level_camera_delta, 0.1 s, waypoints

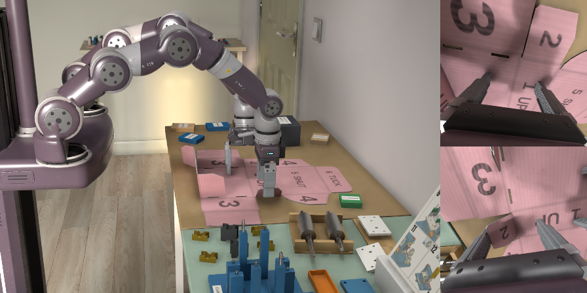R 124 604 1363, 0 100 5, -9 -4 99, 94. L 81 629 1520, 2 98 -21, 100 0 8, 93. Base. Camera 646, 0 34 94, 100 -1 0

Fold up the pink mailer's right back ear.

R498481531500500501486 L498515499499501501501 B501499500
